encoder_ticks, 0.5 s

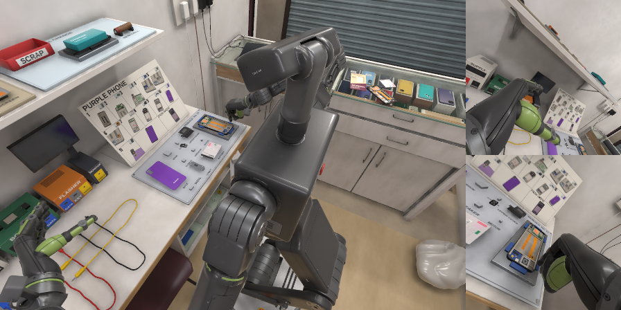R joints 43 97 -71 138 19 -42 77, 373 -344 48, 20 -1 -98, 98 2 20, 0, tips 21 44 80, 17 48 125, 6 43 74, -10 40 67, -22 39 60. L joints -6 47 51 115 109 -68 45, 385 374 309, 29 -94 -18, -95 -28 -11, 96, tips 15 12 123, 21 -106 124, 4 -106 125, -13 -107 122, -28 -104 102. Torso joints 445. Base. Camera -57 413 773, 33 -58 -75, -88 -48 -1
2535,3156,1238,3622,2268,1566,2920,0,21,44,80,17,48,125,6,43,74,-10,40,67,-22,39,60,1983,2584,2624,3351,3289,1273,2555,96,15,12,123,21,-106,124,4,-106,125,-13,-107,122,-28,-104,102,445,0,0,2048

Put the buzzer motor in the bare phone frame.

2532,3082,1246,3594,2260,1519,2911,0,21,45,81,17,47,125,6,43,74,-10,40,67,-22,38,61,1983,2583,2624,3351,3289,1273,2555,96,15,12,123,21,-106,124,4,-106,125,-13,-107,122,-28,-104,102,445,0,0,2048
